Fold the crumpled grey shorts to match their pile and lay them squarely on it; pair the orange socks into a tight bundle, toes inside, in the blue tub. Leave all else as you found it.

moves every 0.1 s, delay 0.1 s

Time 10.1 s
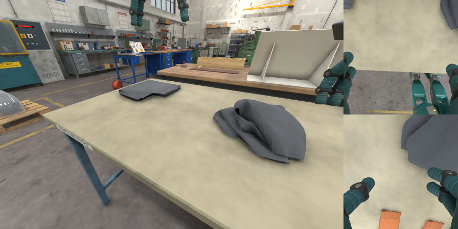C529 R585528300500600500529500596075t500453646i512546646m488546646e611469230 L496486349501600500587499452126t500575645i512426647m488426647e431450317 E530530

R508516516500516500500
R505510510500510500500
hold
hold
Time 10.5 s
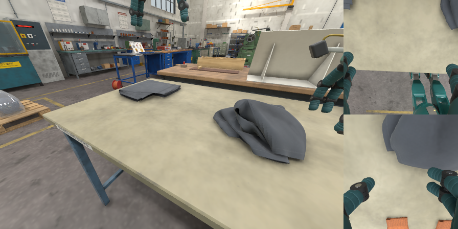C529 R588534306500600499548501588075t500453646i512546646m488546646e608473234 L496486349501600500587499452126t500575645i512426647m488426647e431450317 E530530

hold
R501515500t500504500i500496500m500496500
R501529501t500506500i500494500m500494500
R501536501t500508499i500493500m500493500
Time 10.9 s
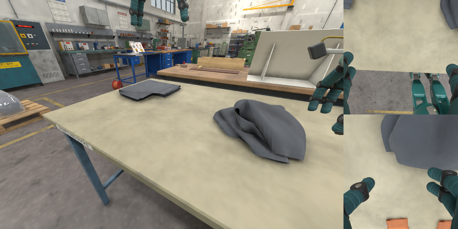C529 R588537306500600500549500587074t500454646i512545646m488545646e608474234 L496486349501600500587499451126t500575645i512426647m488426647e432450317 E530530

R500534501t500502499i500497500m500497500
R501534500t500505500i500495500m500495500
R500532500501500500500t500507500i500494500m500494500
R500524500t500520496i500485498m500485498
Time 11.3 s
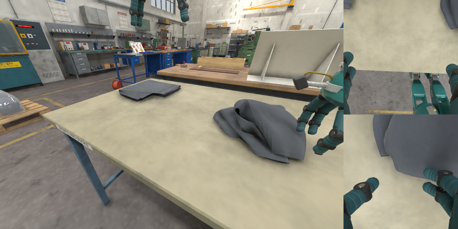C529 R588552306500600499548501588062t500460645i512539646m488539646e606482234 L496486349501600500587499451126t500575645i512426647m488426647e431450317 E530530

R500515500t500504500i500497500m500497500
R500510500t500496500i500501500m500501500
R500510500i500506501
R500510500t500494501i500505501
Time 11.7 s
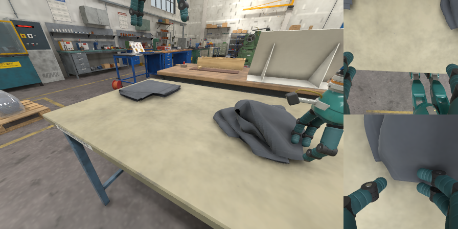C529 R588559306500600500548500588045t500469645i512532646m488532646e605487234 L496486349501600500587499451126t500575645i512426647m488426647e431450317 E530530

R500509500i500504501
R500506500
hold
hold
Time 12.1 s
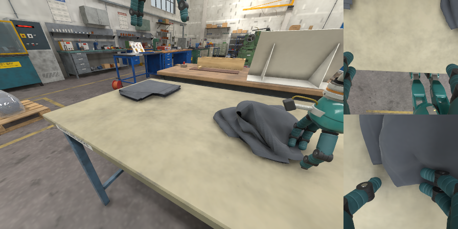C529 R588563306500600500548500588054t500463646i512535647m488534646e604489234 L496486349501600500587499452126t500575645i512426647m488426647e431450317 E530530

hold
Rt500501500i500501500
Rt500509498i500493499m500494499
Rt500504500i500496500m500497500
Rt500511498i500491499m500492499
Rt500499501i500500501m500500501
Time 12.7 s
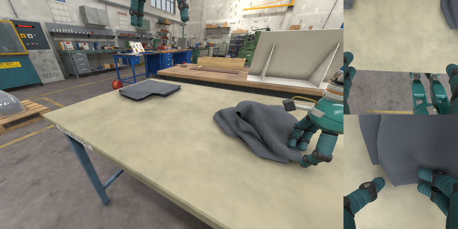C529 R588563306500600501548500588045t500469645i512531646m488531646e604489234 L496486349501600500587499451126t500575645i512426647m488426647e432450317 E530530

Rt500504500i500497500m500497500
Rt500511498i500491499m500491499
Rt500503500i500495500m500496500
Rt500503500i500497500
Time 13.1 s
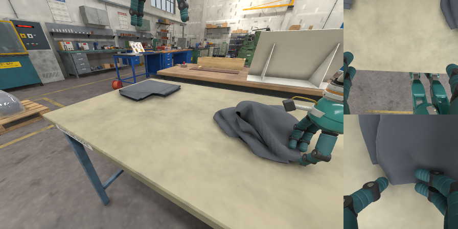C529 R588563306500600500548500588032t500477644i512526646m488526646e604489234 L496486349501600500587499451126t500575645i512426647m488426647e432450317 E530530

Rt500496502m500501501
Rt500501501i500497501m500497501
Rt500507498i500494499m500494499
Rt500520493i500485496m500485496
Rt500527488i500479492m500479492
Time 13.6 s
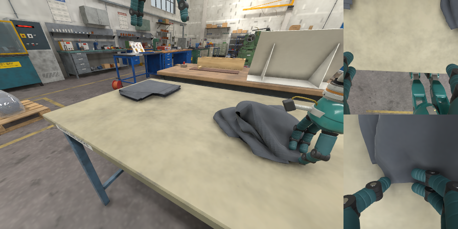C529 R588563306500600500548500588025t500479644i512521646m488522646e604489234 L496486349501600500587499451126t500575645i512426647m488426647e431450317 E530530

Rt500523489i500480493m500481493
Rt500513495m500487496
Rt500504500i500494499m500494499
Rt500502502i500497500m500496500
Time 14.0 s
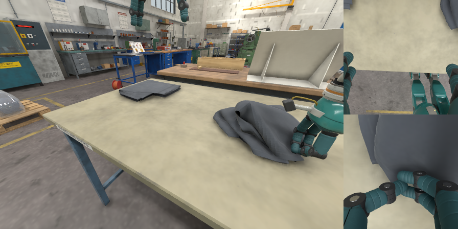C529 R588563306500600500548500588000t500500637i512504641m488506641e604489234 L496486349501600500587499452126t500575645i512426647m488426647e431450317 E530530

Rt500501502i500497501m500496500
Rt500488508i500507505m500505505
R500501500t500493504i500503502m500502502
Rt500501501i500497499m500496499
Rt500512495i500490496m500490496
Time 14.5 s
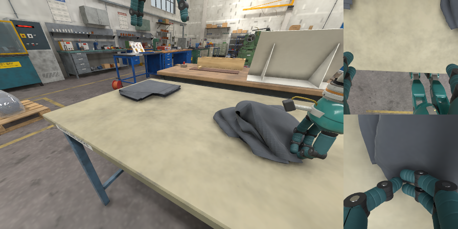C529 R588563306500600500548500588000t500493643i512507645m488509645e604489234 L496486349501600500587499452126t500575645i512426647m488426647e431450317 E530530

Rt500520488i500484492m500484492
Rt500521487i500482491m500483491
Rt500520487m500483491
Rm500484492
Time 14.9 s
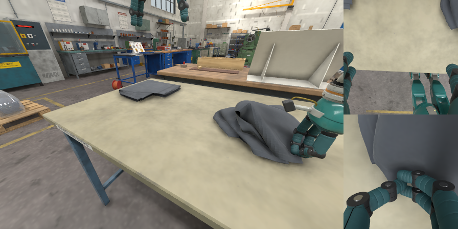C529 R588563306500600500548500588000t500500640i512503643m488503643e604489234 L496486349501600500587499451126t500575645i512426647m488426647e431450317 E530530

Rt500491505i500506503m500506503
Rt500495505i500501503m500502503
Rm500501503
Rt500500502i500498501m500498501
Rt500502501i500496500m500496500
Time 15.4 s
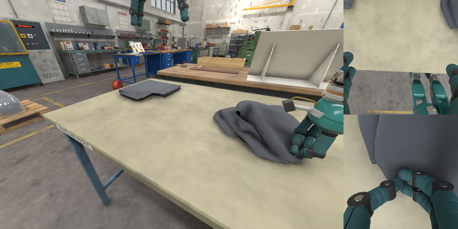C529 R588563306500600500548500588000t500496644i512505646m488506646e604489234 L496486349501600500587499451126t500575645i512426647m488426647e431450317 E530530

Ri500496500m500495500
R499499500t500489501i500510500m500508500
R498496499t500481500i500519499m500516500
R497494498t500481500i500523498m500516499
R496493498i500515500m500512500
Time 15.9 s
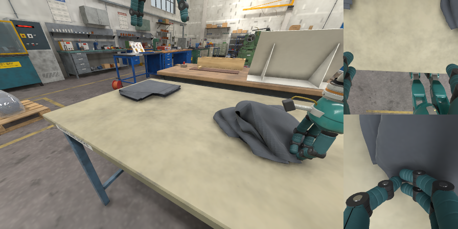C529 R588563306500600500548500588004t500489646i512510647m488510647e604488234 L496486349501600500587499451126t500575645i512426647m488426647e432450317 E530530

R497495498t500499500i500501501m500502500
Rt500494500i500504501m500508500
Rt500486500i500511500m500515500
R500500500t500483500i500515500m500517500
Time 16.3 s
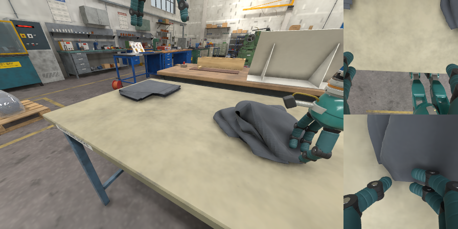C529 R586560305500600500548500588026t500478646i512522647m488520647e605488234 L496486349501600500587499451126t500575645i512426647m488426647e432450317 E530530

hold
hold
hold
Ri500503500
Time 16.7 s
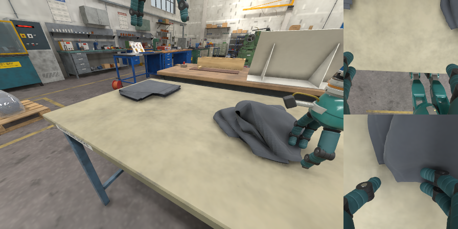C529 R586560305500600500548500588057t500462646i512536647m488537647e605487234 L496486349501600500587499451126t500575645i512426647m488426647e431450317 E530530

R500501500
R500504500m500501500
R500506500i500502500
R500506500e499499502
R500505500
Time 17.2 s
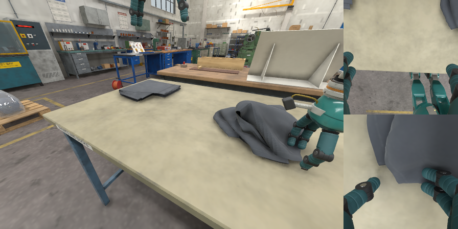C529 R586562305500600500548500588059t500461646i512538647m488537647e605488234 L496486349501600500587499452126t500575645i512426647m488426647e432450317 E530530

R500505500
R500505500
hold
hold
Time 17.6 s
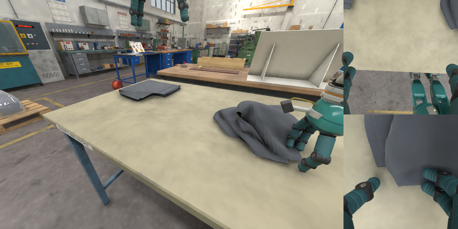C529 R586563305500600501548499588059t500461646i512538646m488538647e605488234 L496486349501600500587499451126t500575645i512426647m488426647e432450317 E530530

hold
R500503500
R500504500
R500504499
R500504499
hold
